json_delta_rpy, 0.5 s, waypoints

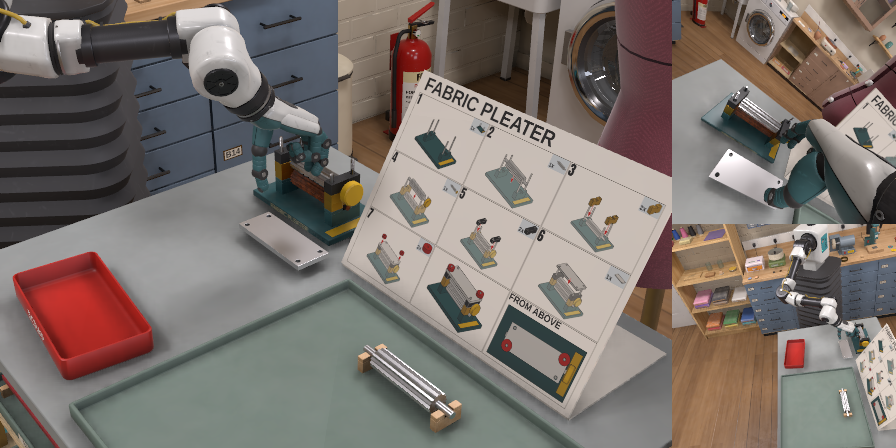R 433 -481 126, 2 -2 -100, 83 55 0, 70, tips 15 5 125, 24 90 126, 6 90 126, -10 40 66, -21 39 60. Base. Camera 429 -1702 786, 5 85 -52, 100 -6 0

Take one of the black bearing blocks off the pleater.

{"arm": {"position": {"x": 62.6, "y": 38.4, "z": 11.8}, "rotation": {"roll": -5.2, "pitch": -5.3, "yaw": -6.8}, "thumb": {"thumb_x": -0.1, "thumb_y": 0.2, "thumb_z": 0.0}, "index": {"index_x": 0.0, "index_y": -0.3, "index_z": -0.1}, "middle": {"middle_x": -0.1, "middle_y": -0.3, "middle_z": 0.0}, "little": {"little_x": 0.2, "little_y": 0.2, "little_z": -0.2}}}
